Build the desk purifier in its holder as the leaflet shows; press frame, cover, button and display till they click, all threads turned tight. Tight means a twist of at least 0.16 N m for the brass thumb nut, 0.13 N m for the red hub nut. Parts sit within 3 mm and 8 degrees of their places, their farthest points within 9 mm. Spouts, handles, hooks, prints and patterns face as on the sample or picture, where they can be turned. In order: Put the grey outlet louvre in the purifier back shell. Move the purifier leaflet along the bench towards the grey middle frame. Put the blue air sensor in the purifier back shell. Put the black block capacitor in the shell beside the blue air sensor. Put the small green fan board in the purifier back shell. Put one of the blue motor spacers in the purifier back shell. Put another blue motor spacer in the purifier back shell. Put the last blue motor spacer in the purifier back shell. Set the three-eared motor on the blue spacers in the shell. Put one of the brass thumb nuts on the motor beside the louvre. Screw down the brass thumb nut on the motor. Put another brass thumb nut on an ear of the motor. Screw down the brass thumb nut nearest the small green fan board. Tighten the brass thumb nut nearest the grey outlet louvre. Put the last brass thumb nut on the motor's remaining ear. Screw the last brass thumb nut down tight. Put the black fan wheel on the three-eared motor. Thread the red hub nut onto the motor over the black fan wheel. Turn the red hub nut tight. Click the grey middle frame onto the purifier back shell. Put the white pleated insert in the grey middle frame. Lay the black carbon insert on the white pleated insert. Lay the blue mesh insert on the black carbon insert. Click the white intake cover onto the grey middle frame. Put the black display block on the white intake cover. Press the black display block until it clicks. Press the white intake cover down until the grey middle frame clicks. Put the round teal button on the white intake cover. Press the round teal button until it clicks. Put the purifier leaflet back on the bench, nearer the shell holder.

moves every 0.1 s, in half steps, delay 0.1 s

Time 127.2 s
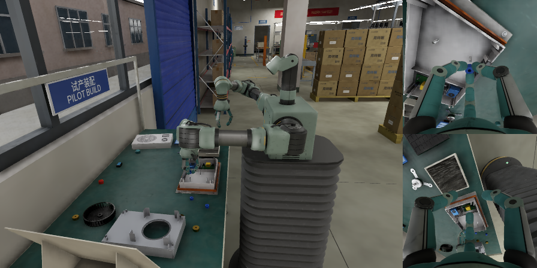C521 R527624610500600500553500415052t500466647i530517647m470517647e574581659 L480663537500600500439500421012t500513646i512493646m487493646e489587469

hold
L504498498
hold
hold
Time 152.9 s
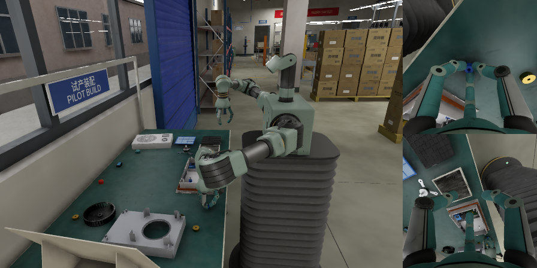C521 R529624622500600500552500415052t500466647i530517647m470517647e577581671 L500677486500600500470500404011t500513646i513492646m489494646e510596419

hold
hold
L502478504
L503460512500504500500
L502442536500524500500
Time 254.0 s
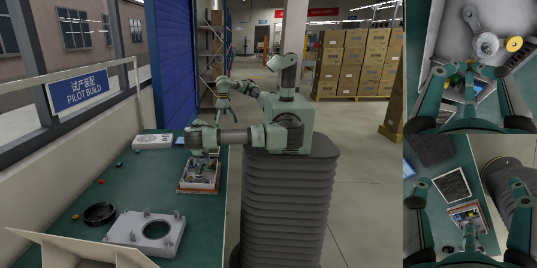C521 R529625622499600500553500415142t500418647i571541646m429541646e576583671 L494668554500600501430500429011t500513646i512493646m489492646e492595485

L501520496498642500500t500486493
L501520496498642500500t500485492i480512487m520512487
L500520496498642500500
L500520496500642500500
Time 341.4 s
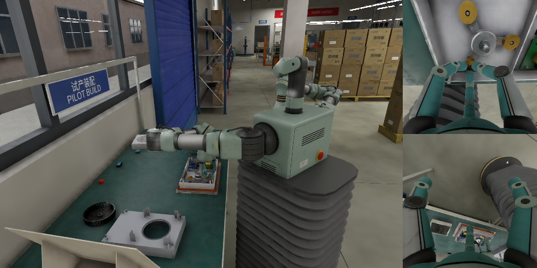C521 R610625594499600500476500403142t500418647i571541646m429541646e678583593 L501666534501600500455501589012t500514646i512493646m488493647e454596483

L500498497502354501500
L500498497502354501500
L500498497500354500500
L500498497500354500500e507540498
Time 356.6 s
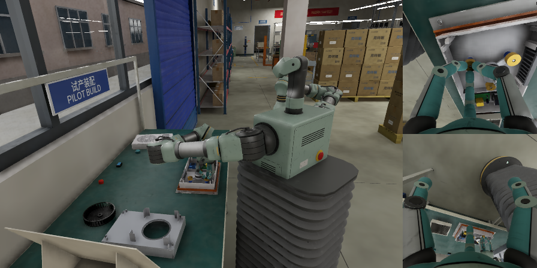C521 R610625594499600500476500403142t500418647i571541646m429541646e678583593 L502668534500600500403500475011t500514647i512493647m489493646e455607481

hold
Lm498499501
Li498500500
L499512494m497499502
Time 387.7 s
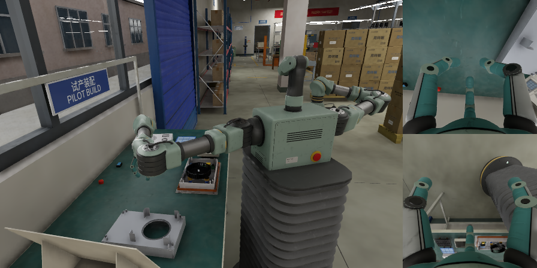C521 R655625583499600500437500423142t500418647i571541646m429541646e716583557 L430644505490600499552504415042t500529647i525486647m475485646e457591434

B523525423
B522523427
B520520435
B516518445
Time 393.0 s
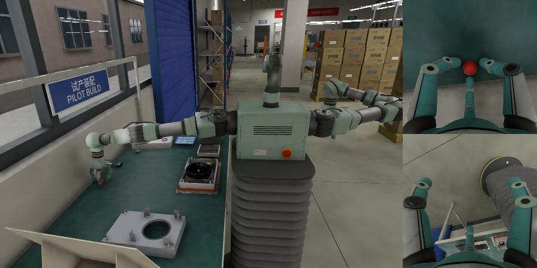C521 R664625569500600501415500447142t500418647i571541646m429541646e714582521 L358677544492600502522503403042t500529647i525486646m475485646e426601516

Lt500495500i496502500m504502500
Lt500495500i496502500m504502500
Lt500495500i496502500m504502500
Lt500495500i496502500m504502500
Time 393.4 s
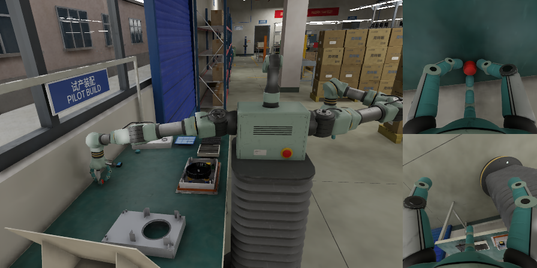C521 R664625569500600501415500447142t500418647i571541646m429541646e714582521 L358677544492600501522503403030t500522647i520488646m479488646e426601516

Lt500495500i496502500m504502500
L502498498t500495500i496502500m504503500
Lt500498499i498502499m503502499
Lt500494496i492505495m509506495
Lt500489494i486509492m515509491
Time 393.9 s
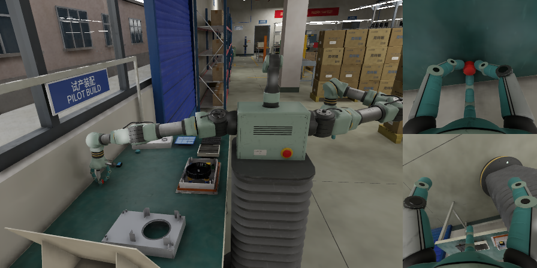C521 R664625569500600501415500447142t500418647i571541646m429541646e714582521 L358677544492600501522503403024t500518647i517489647m482489647e426601516

Lt500487494i484509492m516509491
Li485508492m514508492
Lt500488495m514508493
hold
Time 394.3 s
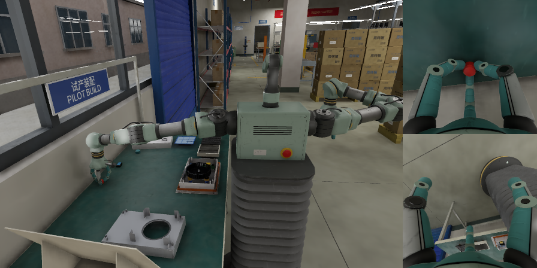C521 R664625569500600501415500447142t500418647i571541646m429541646e714582521 L358677544492600501522503403021t500517646i516491646m484490645e426601516

hold
L508480499e499496478
L516464502500502500500
L542454511502512500500
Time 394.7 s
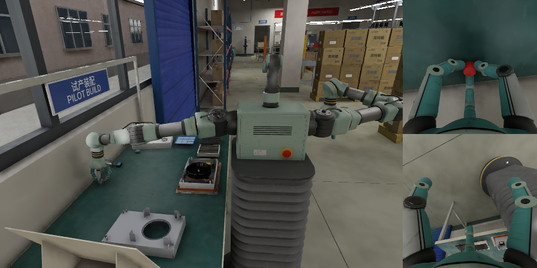C521 R664625569500600501415500447142t500418647i571541646m429541646e714582521 L359676544492600501522503403021t500517646i516490646m484490646e426600515

L565454518500526500500
L592458525500538502500
L617460532500546502500
L636462538502552500500e516486415
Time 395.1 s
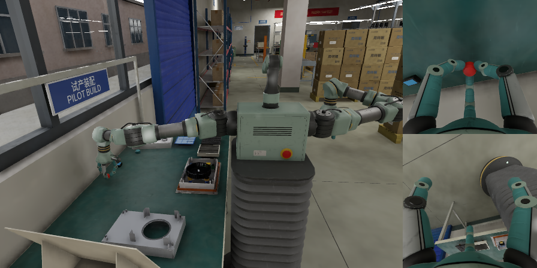C521 R664624569500600500415500447142t500418647i571541646m429541646e714582521 L367670546492600502511503401021t500517646i516490646m484490646e426597503

L648462544502556500500
L655462546500560498500
L657464547500560498500
L659464545500562498500e506484479
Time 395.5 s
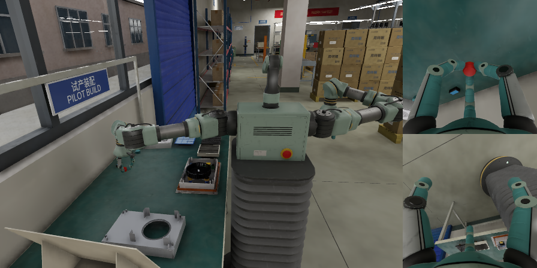C521 R664625569500600501415500447142t500418647i571541646m429541646e714582521 L392664554492600505477503403021t500517646i516490646m484490646e429594490

L659464545500560498500e501488494
L659464545500562498500e497490506
L657464545500560498500e493490521
L657464545500560498500
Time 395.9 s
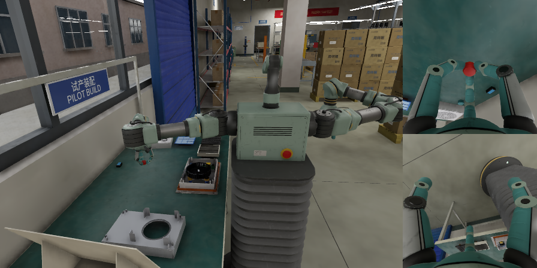C521 R664625569500600501415500447142t500418647i571541646m429541646e714582521 L418658562494600507446503416021t500517646i516490646m484490646e429591488

L655464546500560498500
L655464546500560498500
L655466546500560498500
L657472545500560498500e483502605
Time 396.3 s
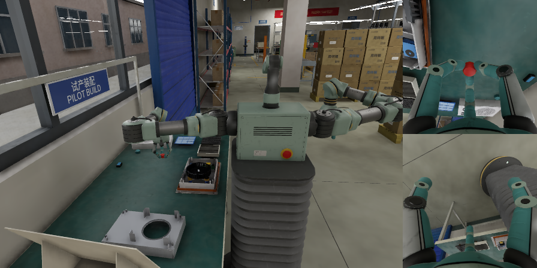C521 R664625569500600501415500447142t500418647i571541646m429541646e714582521 L440653569497600508424503435021t500517646i516490646m484490646e427589495

L657482545500560498500e487506625
L657490545500560498500e495508642
L657494545502560498500
L657496545502558500500
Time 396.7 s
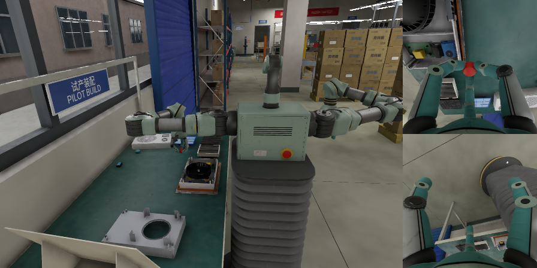C521 R664625569500600501415500447142t500418647i571541646m429541646e714582521 L469650578500600508405503469021t500517646i516490646m484490646e425590514

L657498545500558500500
L657498545500558500500
L657498545500560498500e572502691
L657498545500560498500
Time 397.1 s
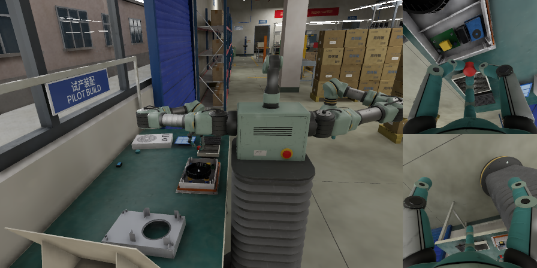C521 R664625569500600500415500447142t500418647i571541646m429541646e714582521 L494650586503600508400502501021t500517646i516490646m484490646e430591544

L657496545500560498500
L657496545500558498500
L659496545502558498500
L657498545502558498500
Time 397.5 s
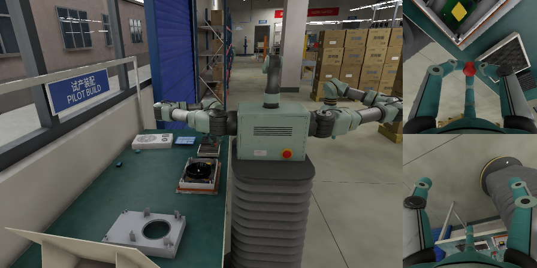C521 R664625569500600500415500447142t500418647i571541646m429541646e714583521 L520650593506600506406503534021t500517646i516490646m484490646e446591573

L655498546502558500500
L640498541500554500500e634492594
L615498532500544500500e611488567
L579498523500530498500
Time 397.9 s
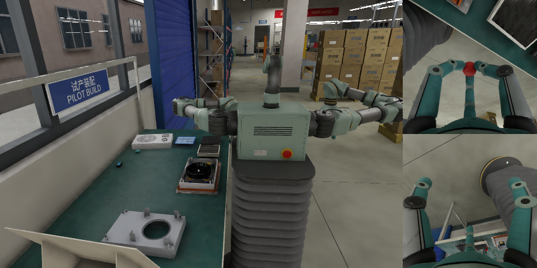C521 R665625569500600501415500447142t500418647i571541646m429541646e714583521 L545650601507600504422503562020t500517646i516490646m484490646e468590593

L544498511502516498500
hold
hold
hold
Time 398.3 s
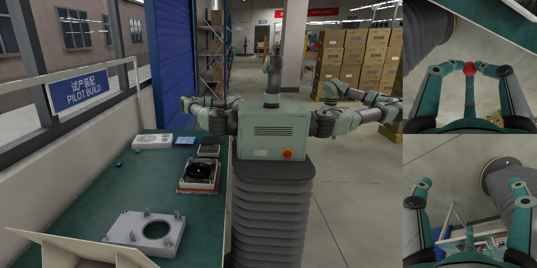C521 R665625569500600501415500447142t500418647i571541646m429541646e714583521 L553650603508600503428503570020t500517646i516490646m484490646e478589598

hold
hold
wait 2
L494498499
hold
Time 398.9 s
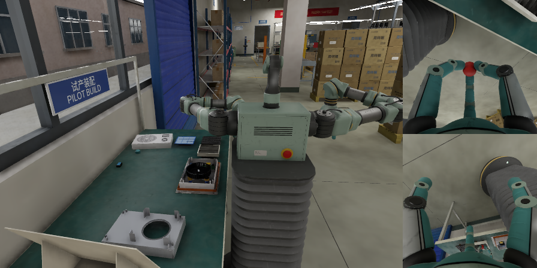C521 R665625569500600501415500447142t500418647i571541646m429541646e714583521 L553650603508600504428503570020t500517646i516490646m484490646e478589598

hold
hold
hold
B500498503
B501492514
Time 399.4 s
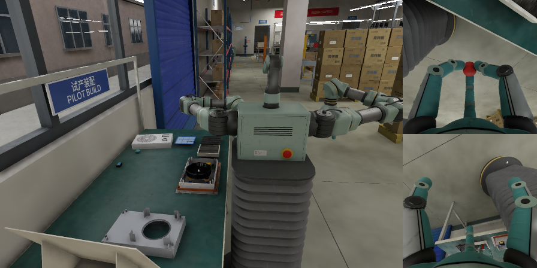C521 R665625569500600501415500447142t500418647i571541646m429541646e714583521 L553650603508600504428503570020t500517646i516490646m484490646e478589598

B502482532
B503471550
B504464562
B505461567
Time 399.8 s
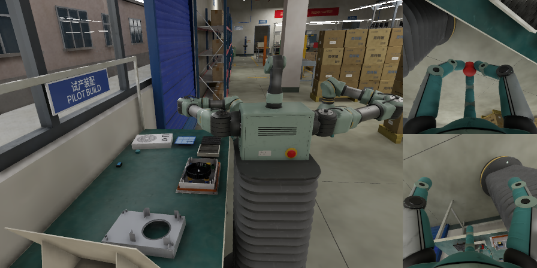C521 R664624576500600501420500440142t500418647i571541646m429541646e718583532 L550650602508600504423504564020t500517646i516490646m484490646e476589590

B505463564
B504469554
B503478539
B501489520
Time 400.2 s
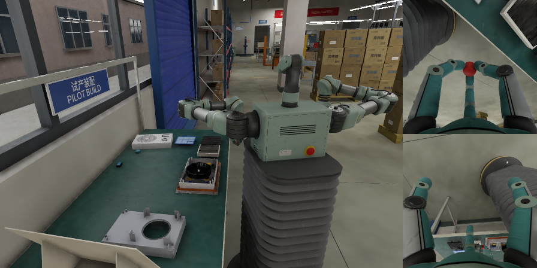C521 R666625593499600500431500427142t500418647i571541646m429541646e724583559 L549650597506600505413503549020t500517646i516490646m484490646e477589573

B501497510
L497498493500502500500 B501500511
B502499523
B503498535
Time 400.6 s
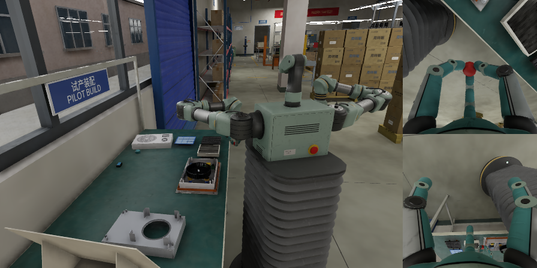C521 R663624597500600500435500424142t500418647i571541646m429541646e724582567 L546650596507600506411503545020t500517646i516490646m484490646e476589568

B505496546
B506495555
L498498499 B506495564
Li486509492m514507493 B507495571
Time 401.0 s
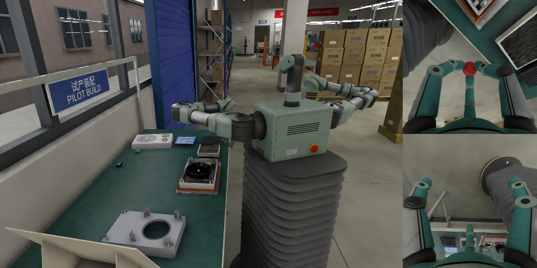C521 R652625607499600500445500417142t500418647i571541646m429541646e717583583 L536650592506600506406503534020t500517646i516490646m484490646e470589556

B508494577
B508494581
Lt500490495i487508493m513507494 B508494584
Lt500493497i490506495m509505496 B509493585
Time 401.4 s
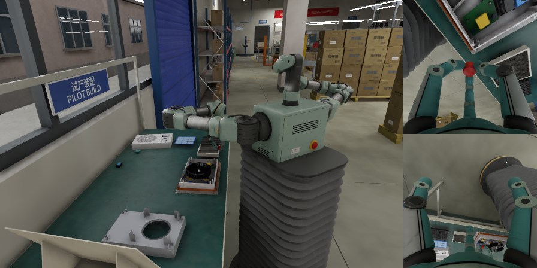C521 R630625620499600500464500407142t500418647i571541646m429541646e698583611 L519650581504600507401503514020t500517646i517491646m484490646e463589532

B509493585
Li490505495 B508494582
B508494579
B508494574
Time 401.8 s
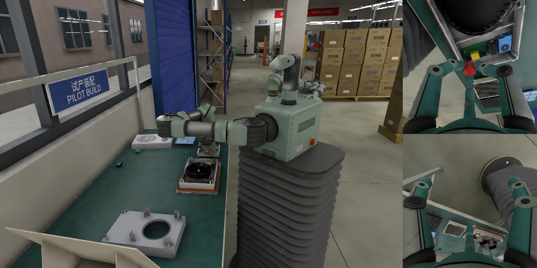C521 R602625630499600500487500401142t500418647i571541646m429541646e671583637 L505650565502600508401503490021t500517646i517491646m484490646e461589504

B507495567
B506496559
B505496550
B504497541
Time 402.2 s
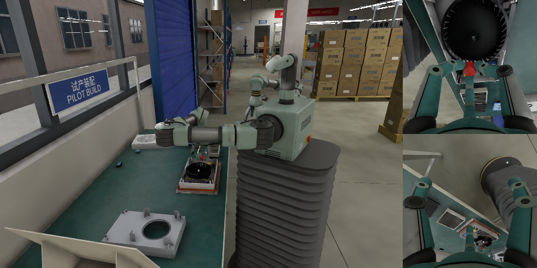C521 R579625632499600500506500400142t500418647i571541646m429541646e644583652 L495650550501600508404503471021t500517646i517490646m484490646e464589481

B503498530
B502498518
B500499507
hold
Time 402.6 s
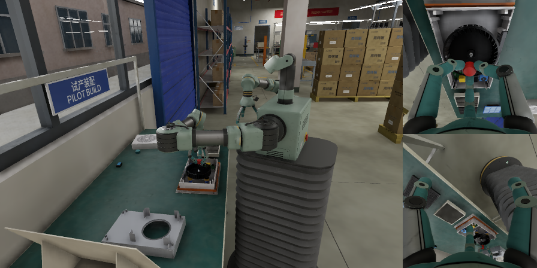C521 R567625631499600500516500401142t500418647i571541646m429541646e631583658 L492650542500600509408503462021t500517646i517490646m484490646e468589471

hold
hold
hold
hold
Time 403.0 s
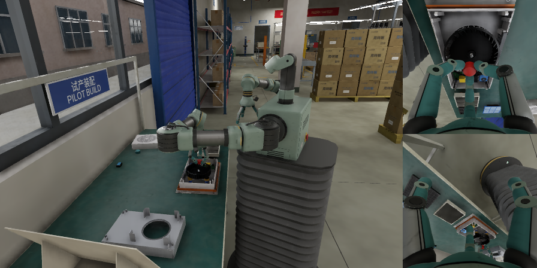C521 R568625631499600500516500401142t500418647i571541646m429541646e631583658 L492650542500600508408503462021t500517646i517490646m484490646e468589471

L496496498
L492496498
L492502498
L494512497
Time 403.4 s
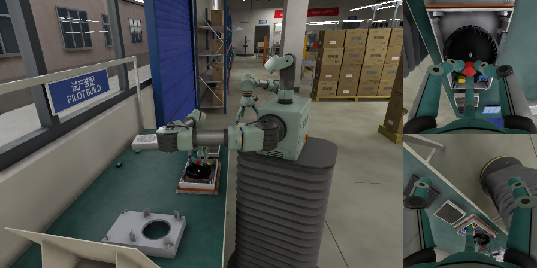C521 R567625631499600500516500401142t500418647i571541646m429541646e631583658 L492650542500600508408503462021t500517646i517490646m484490646e468589471

L498520497
L501522497
L501516497
hold
